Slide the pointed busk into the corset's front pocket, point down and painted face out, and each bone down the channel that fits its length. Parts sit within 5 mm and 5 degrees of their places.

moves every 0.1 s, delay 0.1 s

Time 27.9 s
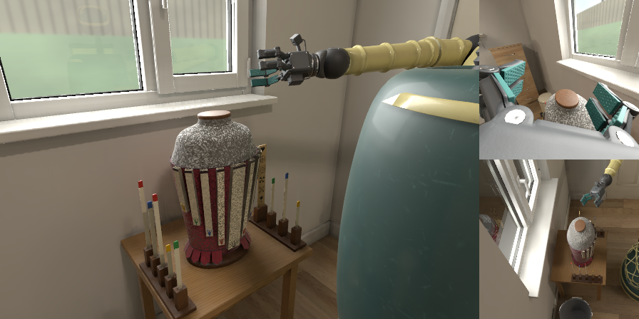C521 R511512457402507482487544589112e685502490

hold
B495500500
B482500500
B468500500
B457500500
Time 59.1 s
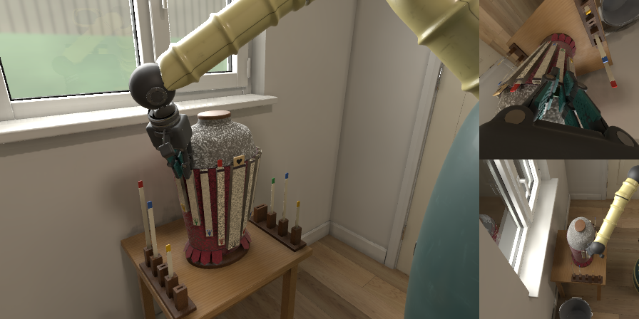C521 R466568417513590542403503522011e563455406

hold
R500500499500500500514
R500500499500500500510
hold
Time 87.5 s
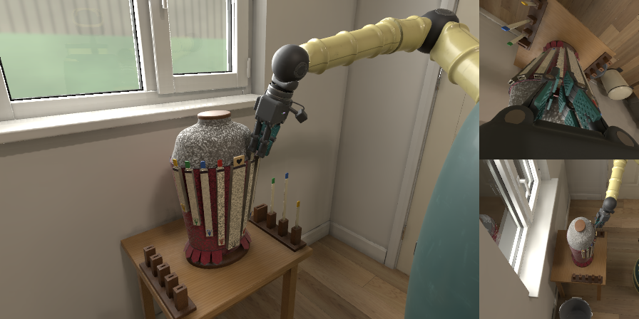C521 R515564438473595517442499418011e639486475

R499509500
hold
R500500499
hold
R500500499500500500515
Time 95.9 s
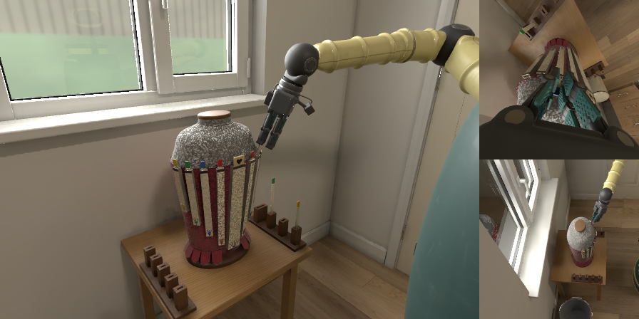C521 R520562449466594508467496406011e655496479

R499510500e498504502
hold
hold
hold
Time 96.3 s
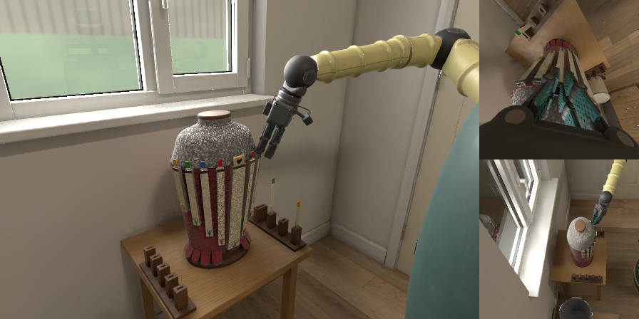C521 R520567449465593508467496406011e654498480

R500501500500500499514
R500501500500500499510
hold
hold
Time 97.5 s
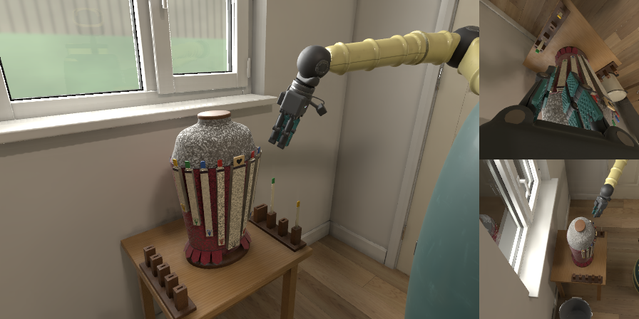C521 R532563459469594515448497414026e666497477

R505534528500517497500e495509505
R501537527500517497500e488509506
R498539524501515498504e486509506
R497540519501512499500e485510506
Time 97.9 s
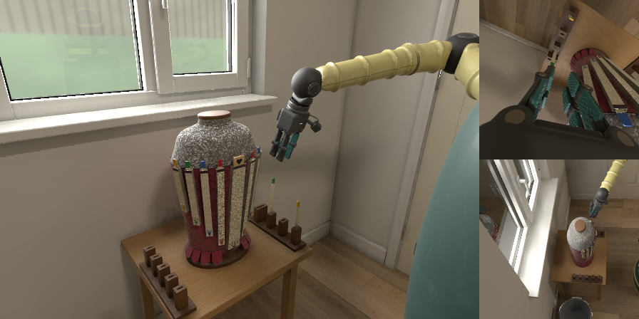C521 R534578471477595521428498430029e665501479

R498536512501508499500e488512506
R499528505500504500500e492512505
R500518501e496508503
R500507500e498503501
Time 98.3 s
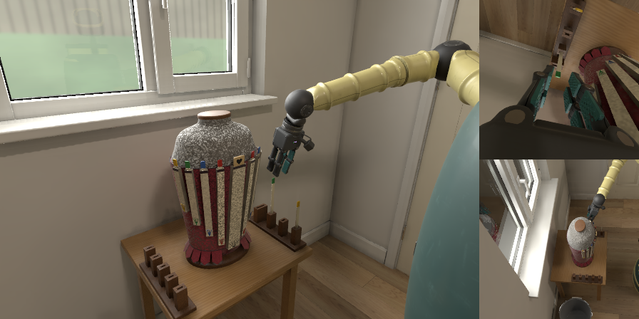C521 R534593476481595523421499438030e660506482

Re499501500
hold
R500500499
R500507499500500500497
R500519500
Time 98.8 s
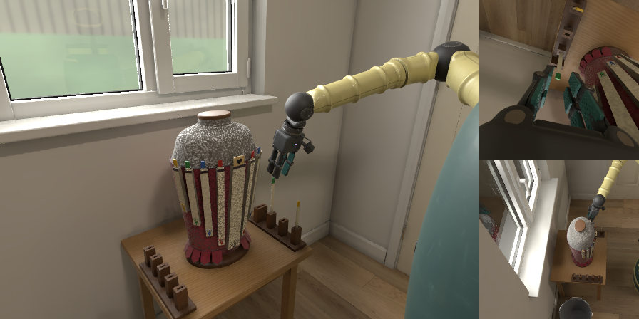C521 R534594476480595524422499438030e660507482

R499525500
R500524500e494512504
R500517499e496509503
Re498504501
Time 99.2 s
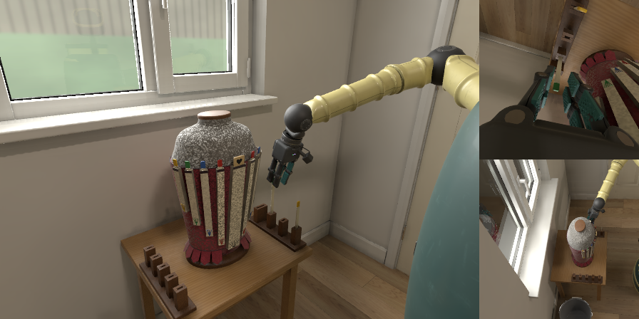C521 R534603476481595523421499438027e657511484

R500501499501500500503
hold
R500499500500500500472
hold
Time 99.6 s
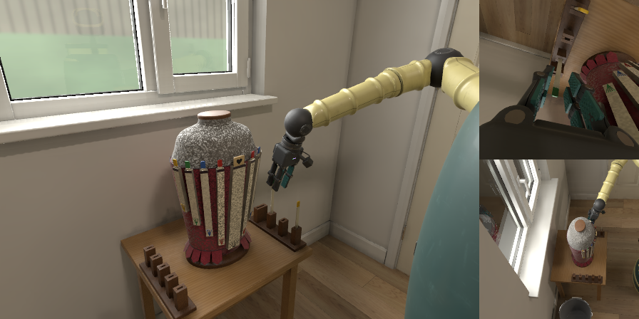C521 R534605475481595524421500438030e657512484

hold
hold
hold
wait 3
R500487500
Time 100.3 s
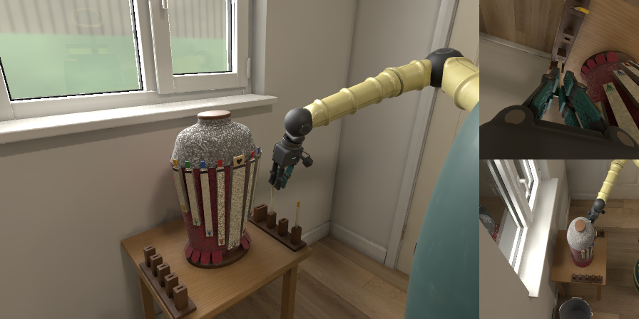C521 R534605475480595524421499438011e657512484

R500474500
R500464499e506487495
R500461499e507487495
R500460499500499500500e508485494
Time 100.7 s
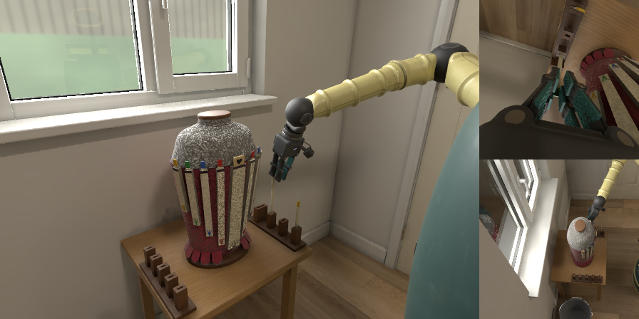C521 R534595475480595524421499438011e659507482

R500457499500496500500e509484493
R501455499500492501500e513486492
R502453498500489501500e517488492
R502451498500487502500e517491493
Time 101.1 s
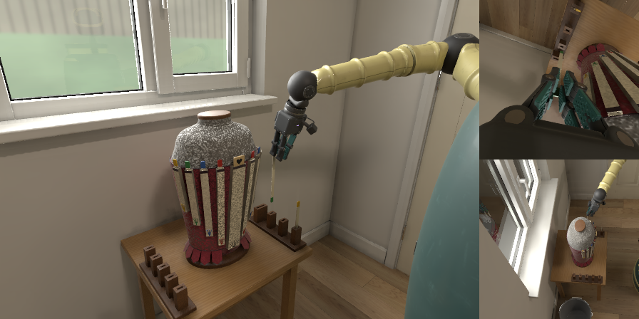C521 R534576475478595523426499433011e664501479

R501449498501485502500e517491493
R502450498501485502500e515492493
R502450497501485502500e513492493
R502451497500485502500e511493494
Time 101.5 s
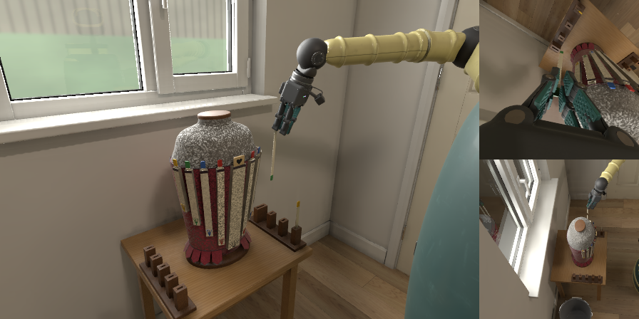C521 R535554474471594518442498419011e672497476

R501450497500485502500e509494495
R501450496500485502500e506494496
R500450494501485502500e503493496
R498451492501484503500e500492496
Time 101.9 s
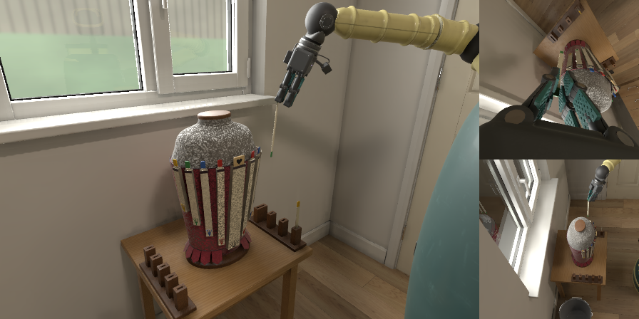C521 R536531473464593511463496407011e676494474

R496454488500483503500e496492497
R490462481500483502500e489491499
R485476475501485502500e485492500
R485498480501490502500e489499502
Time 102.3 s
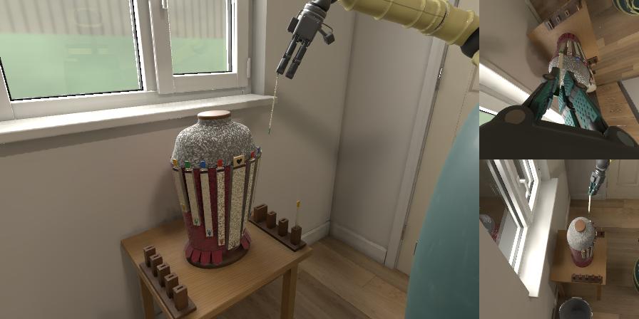C521 R534511468459591501488496401011e674490472

R491516489500495501500e495506504
R496518497e499507504
R498510500
R499504499
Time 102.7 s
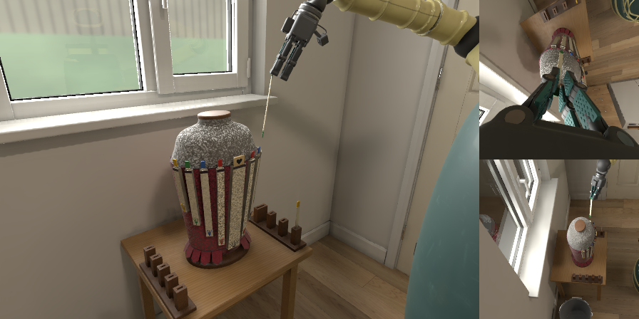C521 R529514462457590498498496400011e670491474

hold
hold
hold
hold
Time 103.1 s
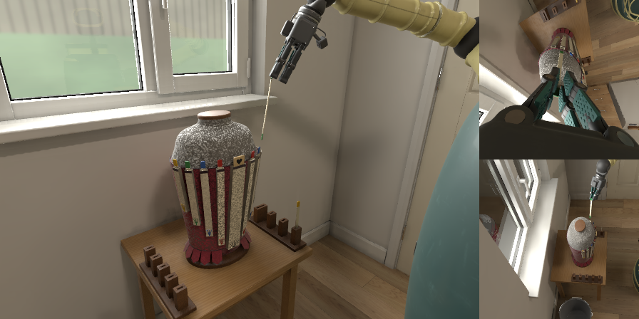C521 R529516462457590498498496400011e670491474

R499510499
R499520500500501501500
R498523500
R498522499e501511505
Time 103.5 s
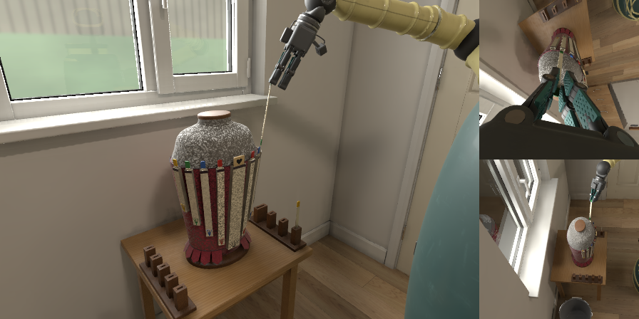C521 R529521462457590498497496400011e671492474

R496525499
R495530499
R495538499
R494546498e497518508
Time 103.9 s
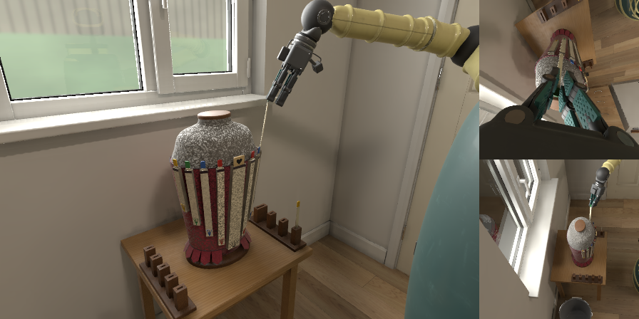C521 R527534462457590498497496400011e671496476

R493551498e496521509
R493551499e495518508
R494545499e495515507
R495539498e495513506
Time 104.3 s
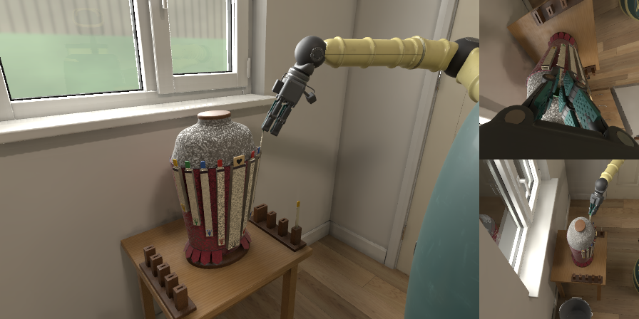C521 R524556461457590498497496400011e669504480

R497530499
R498519499
R499509499
hold
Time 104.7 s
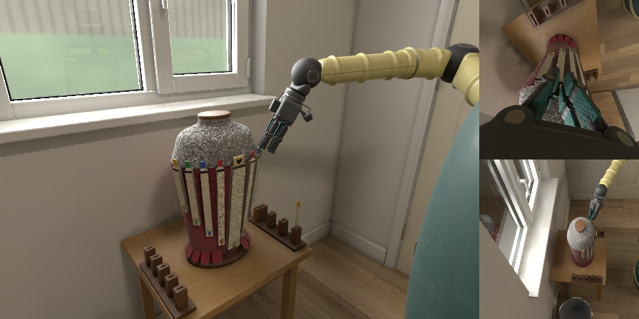C521 R523568461456590498497496400011e667508482

hold
R500500500499500500514
R500500500499500500510
hold
hold
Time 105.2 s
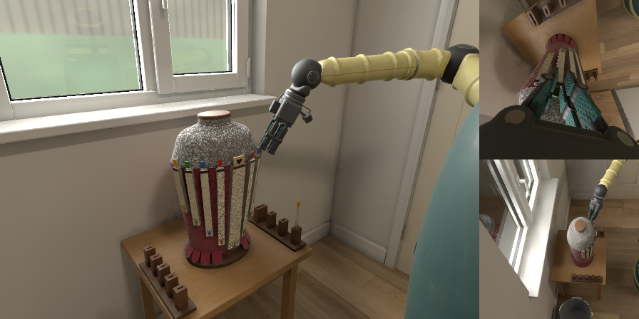C521 R523568461456590497497495400021e667509482

R501497499
R504488500
R508479500501501500500
R514484498501506499504e512494495
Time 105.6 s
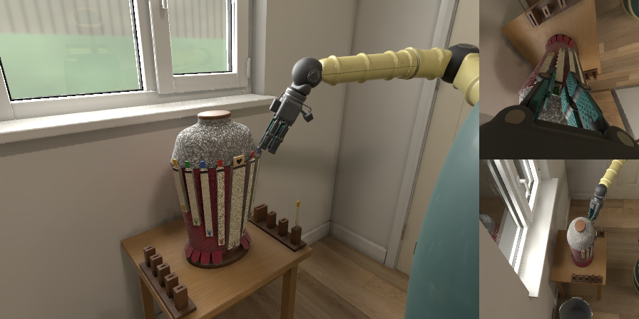C521 R524566461456590497497495400021e668508481

R518496495500512498500
R518510495500515498500
R517520494500516499500
R517526493500517499500e507503499
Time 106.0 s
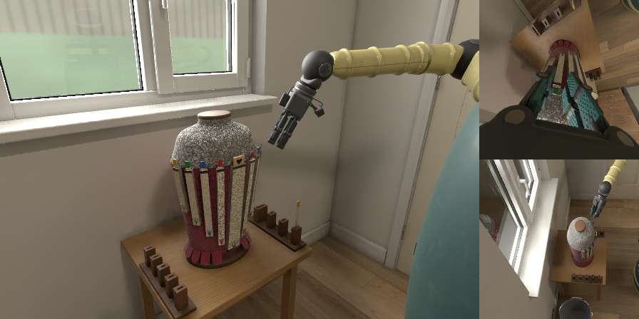C521 R531563459458591505481496402025e673505479

R517526494500517498500e504503500
R517526494500517498504e500502500
R516525493500517498500e500502501
R517526493500517498500e498503502
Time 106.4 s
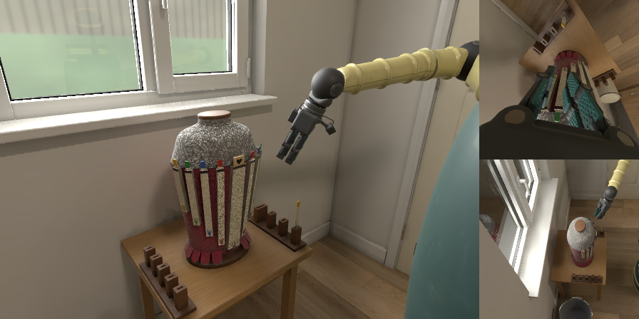C521 R538575457462591515456497410026e676507479

R517526494500516498500e497503502
R517525493500516498500e495504502
R516527493500517498500e493507504
R515531494500516498500
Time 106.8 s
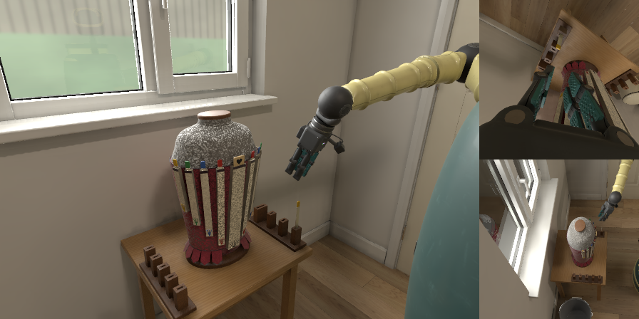C521 R546586454470592524435498424029e675508480

R513534495500513499500
R508531497500508499500
R503524498
R501512499
